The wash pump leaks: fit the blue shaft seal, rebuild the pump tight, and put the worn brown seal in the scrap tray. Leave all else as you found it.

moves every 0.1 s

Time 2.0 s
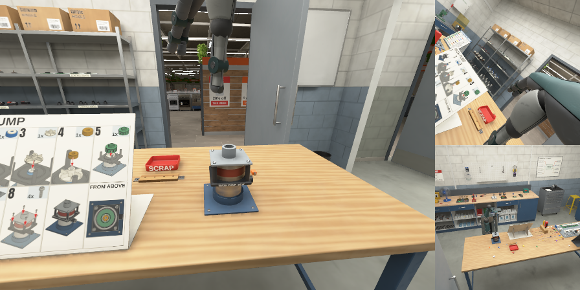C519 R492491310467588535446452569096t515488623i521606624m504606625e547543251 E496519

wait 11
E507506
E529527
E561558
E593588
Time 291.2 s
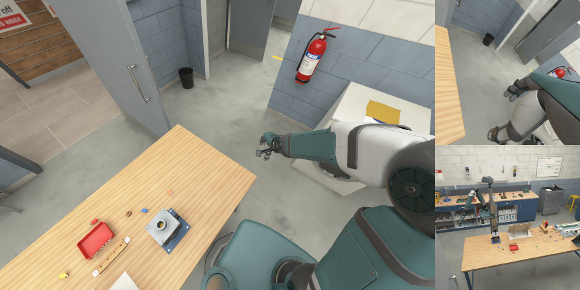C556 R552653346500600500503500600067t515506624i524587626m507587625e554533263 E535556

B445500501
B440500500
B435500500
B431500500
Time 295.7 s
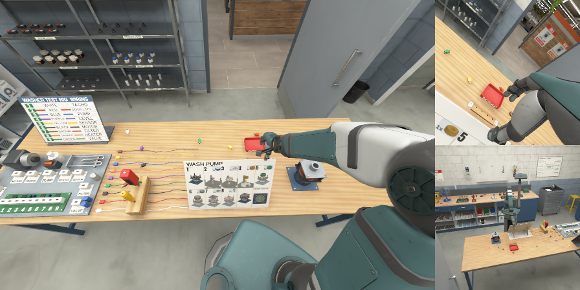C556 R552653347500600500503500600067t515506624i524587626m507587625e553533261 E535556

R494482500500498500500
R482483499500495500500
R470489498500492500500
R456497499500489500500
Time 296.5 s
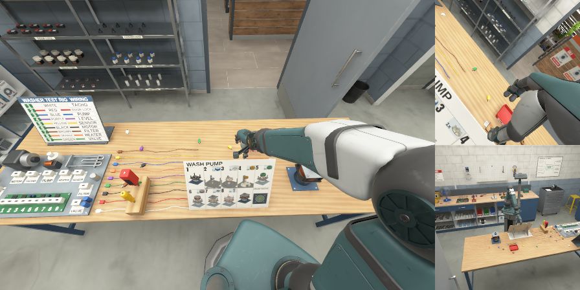C556 R523648346502600500475500597067t515506624i524587626m507587625e546532258 E535556

R438506495501484499500
R437505494501484499500
R437505494501483499500
R438506493501484498500
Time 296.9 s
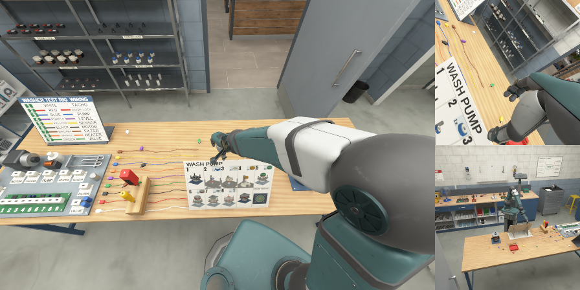C556 R498650344504600502453500588067t515506624i524587626m507587625e538535262 E535556

R438506493501484498500
R438505492501485499500
R438505491502485499500
R439505491502485499500
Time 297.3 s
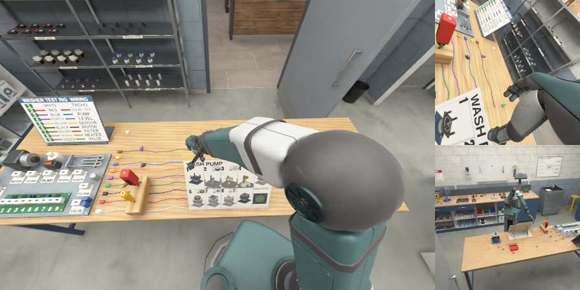C556 R474653341507600505434501575067t515506624i524587626m507587625e528539266 E535556

R439506491502486499500
R439506490502487499500
R439506489502487499500
R440507489502488499500
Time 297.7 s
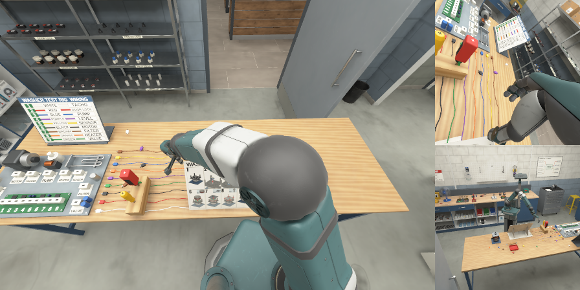C556 R449655338508599509421501561067t515506624i524587626m507587625e517546269 E535556

R440508489502488499500
R440508488502489499500
R441508487501490500500
R442508487502491500500
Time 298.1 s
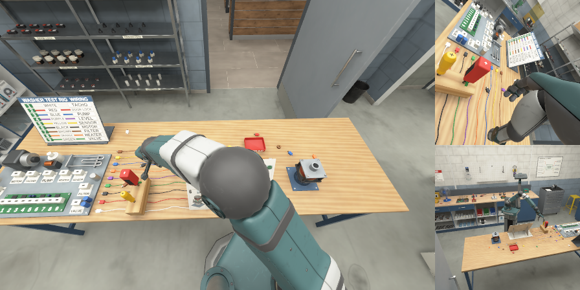C556 R425658334508599512412502547067t515506624i524587626m507587625e504555271 E535556

R442508487502491501500
R443508487502492501500
R446508487501493501500
R456507489501494501500
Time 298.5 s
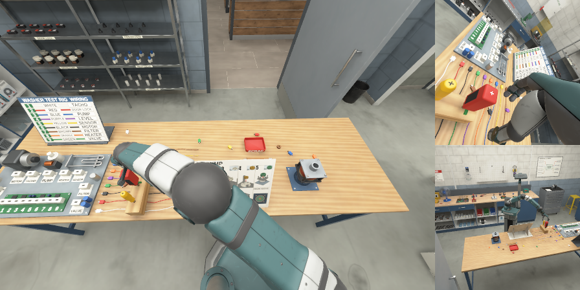C556 R401661329507599514407501536067t515506624i524587626m507587625e492568271 E535556

R468506492501496501500
R483503495
hold
hold
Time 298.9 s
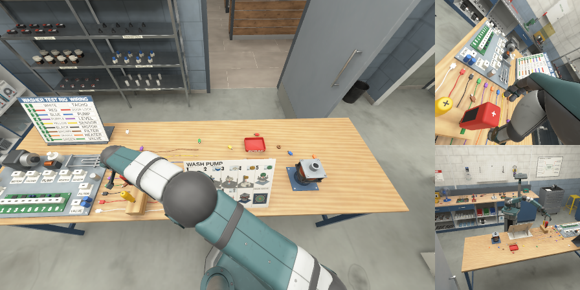C556 R393663327506599515406500533067t515506624i524587626m507587625e487575271 E535556

hold
R501510498500500500500
R502520497
R502529497
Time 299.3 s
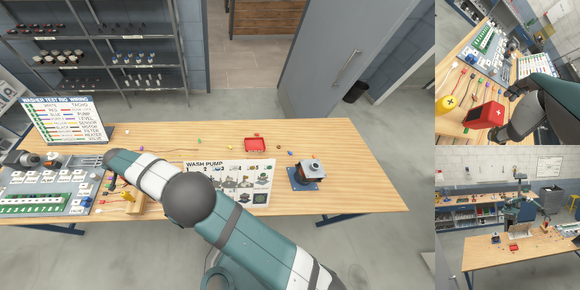C556 R393667326505599515405500533067t515506624i524587626m507587625e487576271 E535556

R501530499
R500529500
R500523500
R500513500
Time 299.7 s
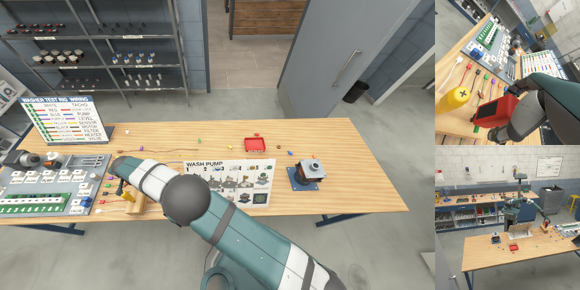C556 R393679326505599515405500533067t515506624i524587626m507587625e484582272 E535556

hold
hold
hold
Rt503508500i497493499m498493500
Rt503524500i498483500m497485501
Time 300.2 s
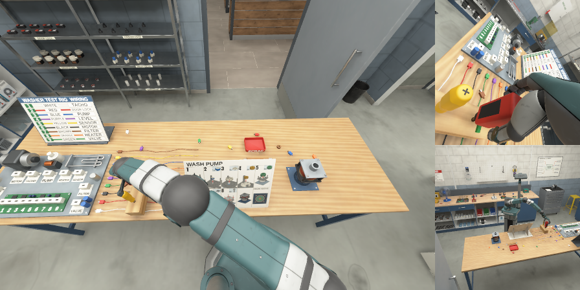C556 R393680326505599515405500533064t516507624i523586626m506586625e484583273 E535556

Rt502529499i500484500m497483499
Rt502532496i500478496m499479494
Rt501537490i499478494m501479493
Rt499537490m501479493
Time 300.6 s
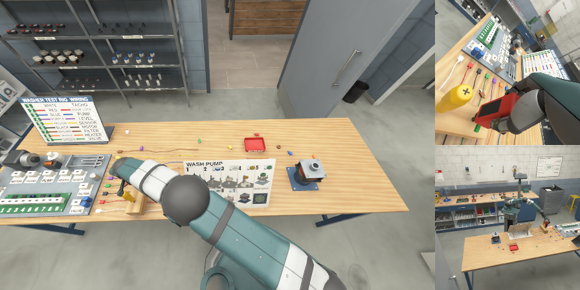C556 R393680326506599515405500533039t519520626i523572625m503576625e484583273 E535556

R500500500t495538489i499479493m502479492
Rt493539488i499479493
hold
Rt498540488i498482494
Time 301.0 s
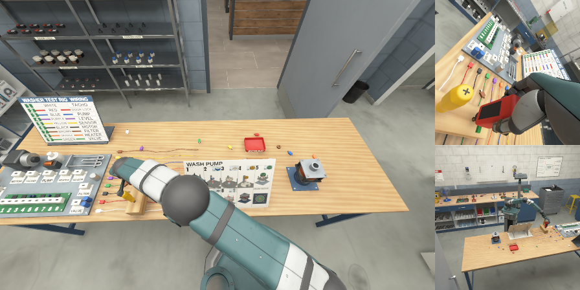C556 R393680326506599515406501533039t512519626i524569625m505576625e484583273 E535556

hold
hold
R500489500
R500479500
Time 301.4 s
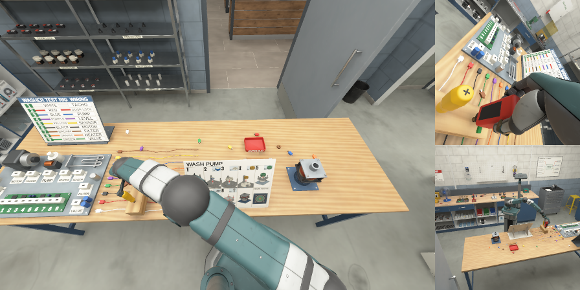C556 R393679326506599515406500533039t511519626i524569624m505577625e484582272 E535556

R500473501
R501472501
R501472501
R501471500
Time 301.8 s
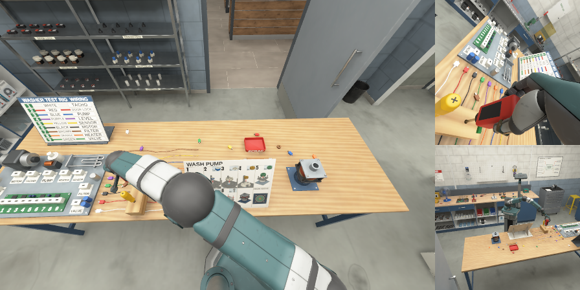C556 R393669326505599515406500533039t511519626i524569624m505577625e487576271 E535556

R504466500
R510460502500501500500
R523460505500503500500
R535463507500504500500
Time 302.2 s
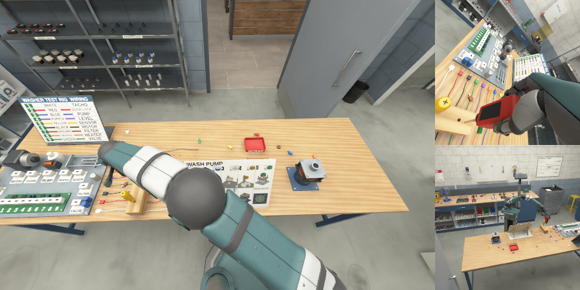C556 R398653327505599515406500534039t511519626i524569624m505577625e492566269 E535556

R544466508500505499500
R547468509500505499500
R549469509500506499500
R549470509499506499500
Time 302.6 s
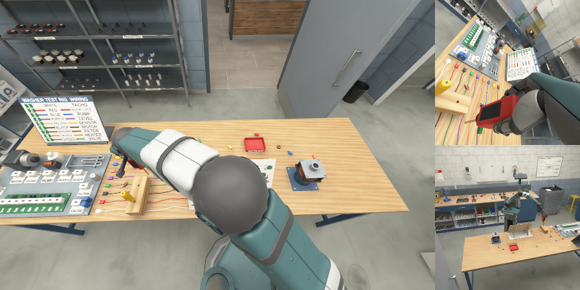C556 R414641330506599515408500540039t511519626i524569624m505577625e506551266 E535556

R549470510499506499500
R549469510499507499500
R549469510499507499500
R549469511500507499500
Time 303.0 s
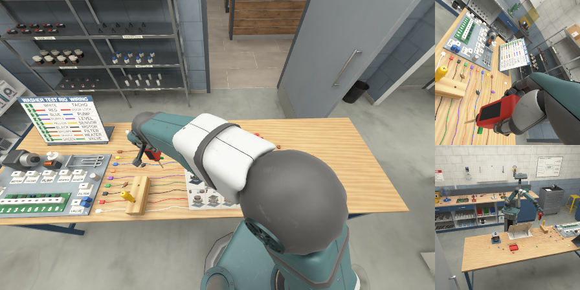C556 R436627334508599513413501550039t511519626i524569624m505577625e519540261 E535556

R550471511500508499500
R552473511500508499500
R554478511499509499500
R556483512499510499500
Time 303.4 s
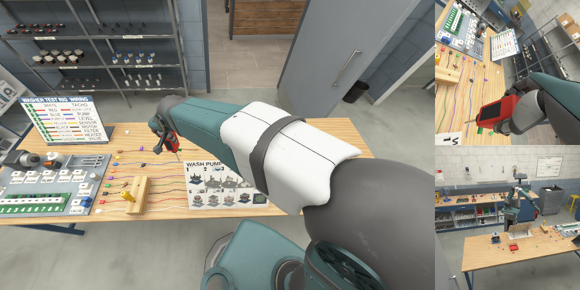C556 R457616338510599512420501560039t510519626i524569624m505577625e532534255 E535556

R557490513500510500500
R558495513500511500500
R559499512500511499500
R559501512500512499500
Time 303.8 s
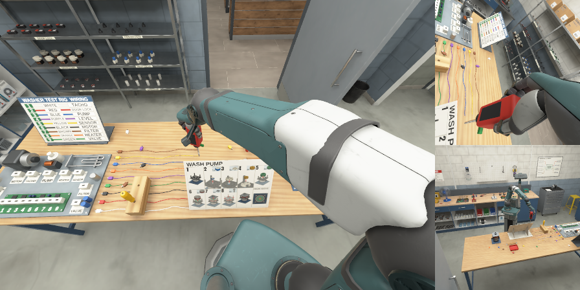C556 R477614342511599510429501570039t510519626i524569624m505577625e541530249 E535556

R559504513500512500500
R559507513500513500500
R559511513500513500500
R558514512500512499500
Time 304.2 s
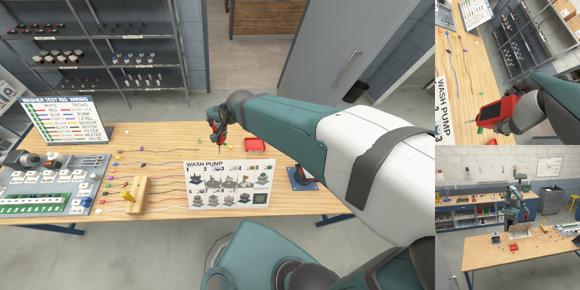C556 R503617347513599508445500583039t510519626i524569624m505577625e547529246 E535556

R558516512500512499500
R558517512501513500500
R558517512501513500500
R558517511501513500500
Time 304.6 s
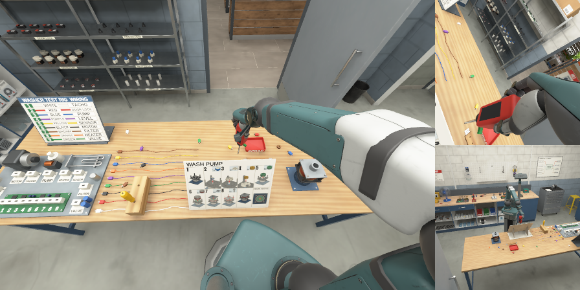C556 R526624351514599506461500592039t510519626i524569624m505577625e549529247 E535556

R558517511501513499500
R558517511500513499500
R558517511500513499500
R558517511501513500500
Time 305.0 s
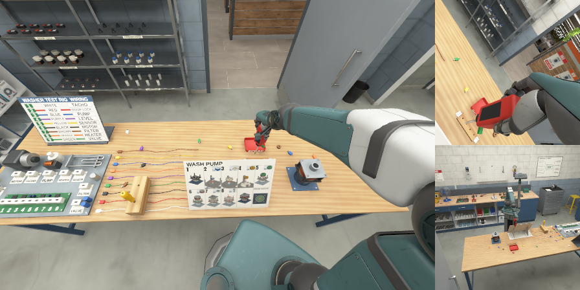C556 R548632356515599503479500598039t510519626i524569624m505577625e552531253 E535556

R558517510501512499500
R558516510501512499500
R558517510500512499500
R558518510500512500500
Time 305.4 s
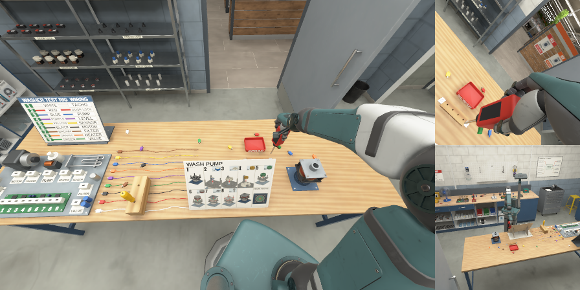C556 R571639360515599501496499600039t510519626i524569624m505577625e557533261 E535556

R557517510501511499500
R557517510501510499500
R558517509500510499500
R558517510500510499500
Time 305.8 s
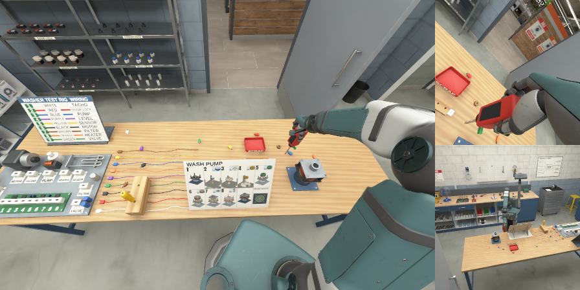C556 R593646364515599499512499599039t510519626i524569624m505577625e565538270 E535556

R557517510500510499500
R557517509500509499500
R557517509500509499500
R556518509500508499500
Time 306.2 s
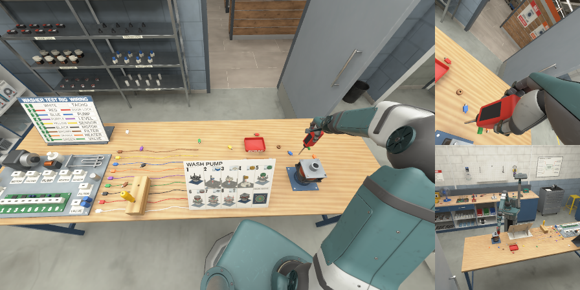C556 R616654369515599497525500597039t510519626i524569624m505577625e575546279 E535556

R553519509500507499500
R548521508501507499500
R534527505501505500500
R521532502
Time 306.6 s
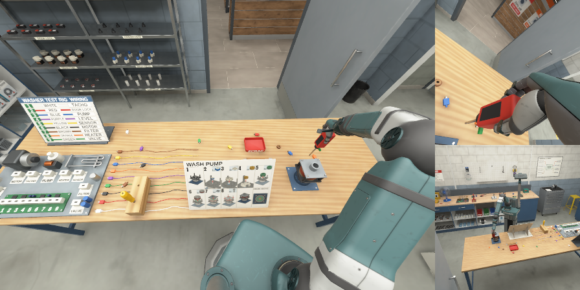C556 R634663372514599495534500594039t510519626i524569624m505577625e585557286 E535556

R510529501500501499500
R504522500
R501512499
hold
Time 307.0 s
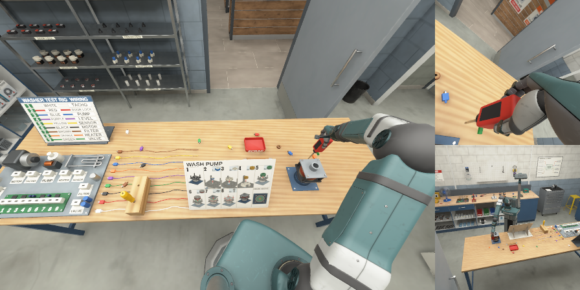C556 R637673372514599495534500594039t510519626i524569624m505577625e588562290 E535556

hold
hold
R498498493500501500500
R496497486
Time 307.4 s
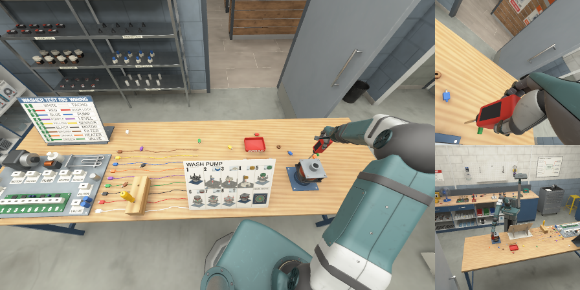C556 R636673370514599495535499594039t510519626i524569624m505577625e588562289 E535556

R497497485500501500500
R499498487500502500500
R500499489
R501499490
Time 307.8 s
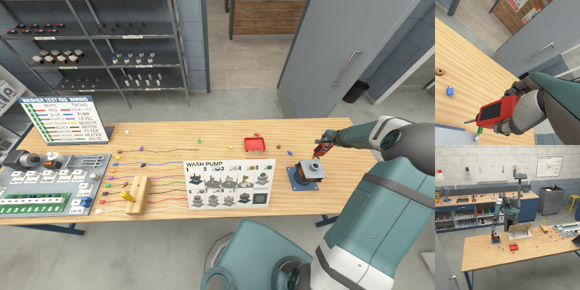C556 R636673365514599495537499593039t510520626i524569624m505577625e587559287 E535556

R501499490500501500500
R501499490
R501498492
R501498498
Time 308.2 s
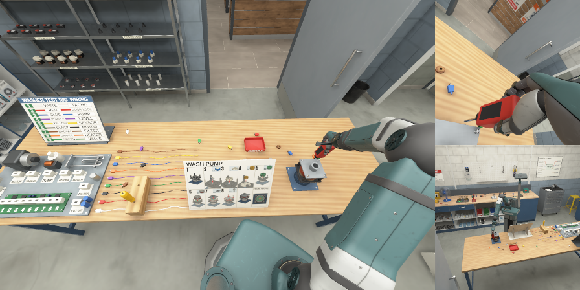C556 R636672363514599496538498593039t510520626i524569624m505577625e587557285 E535556

R500500507
R499498513499499501500
R500490512499499500500
R500481506
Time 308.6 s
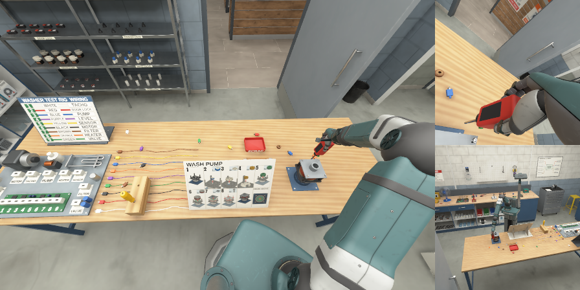C556 R636670367514599495536500593039t510520626i524569624m505577625e587558286 E535556

R500470500
R499461497
R499457495
R499456492
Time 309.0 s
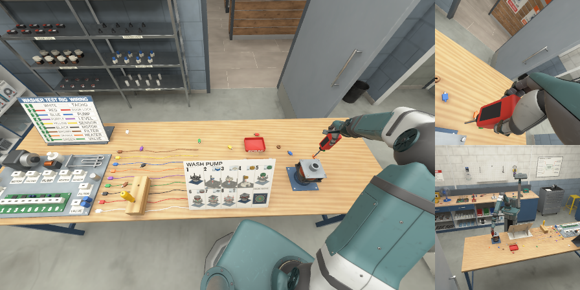C556 R635655366514599495536499593039t510520626i524569624m505577625e584551281 E535556

R499457488500501500500
R499461484500502500500
R499473480500502500500
R499484480500502500500
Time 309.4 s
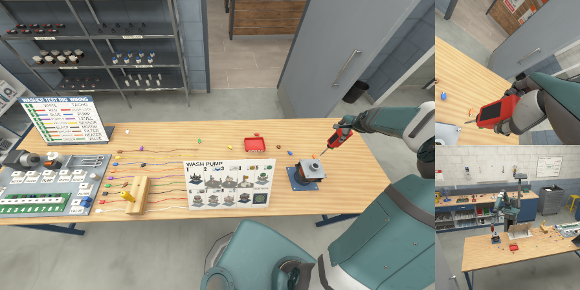C556 R635641359514599495539499592039t510520626i524569624m505577625e579543272 E535556

R499492487
hold
hold
hold
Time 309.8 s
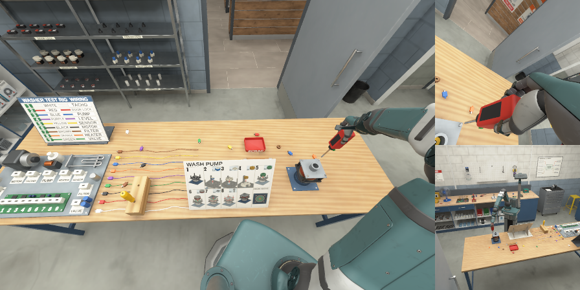C556 R635640357514599495539499592039t510520626i524569624m505577625e578541269 E535556

hold
R500499499
R500499499
R501499498
hold
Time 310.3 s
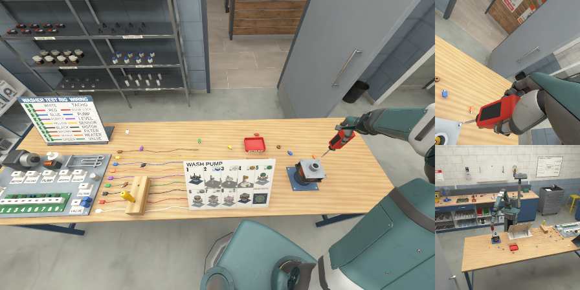C556 R635640356514599495539499592039t510520626i524569624m505577625e578541269 E535556

hold
R500499500
hold
R499502499
R498506498
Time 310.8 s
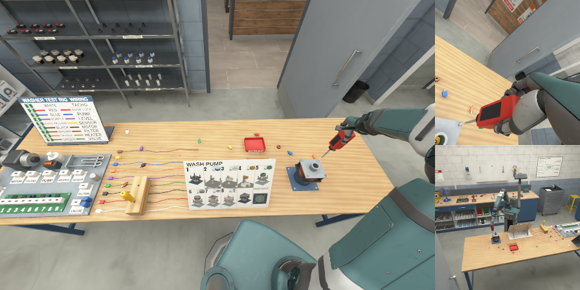C556 R635641356514599495539499592039t510520626i524569624m505577625e578541269 E535556

R498509498
R499509499
R500509500
R500508499
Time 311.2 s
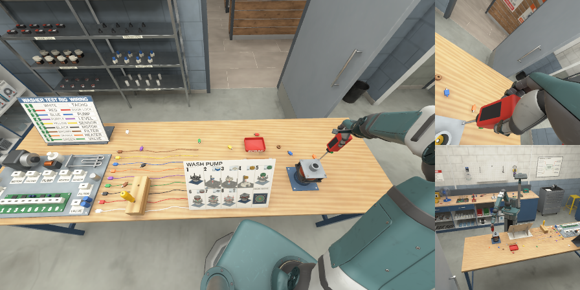C556 R634645356514599495539499592039t510520626i524569624m505577625e579542270 E535556

R500507499
R500509499
R500510499
hold
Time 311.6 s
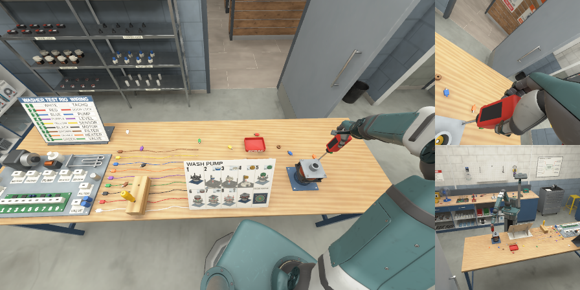C556 R635646356514599496539498592038t508520626i524569624m505577625e579542272 E535556

hold
hold
R500510499
hold
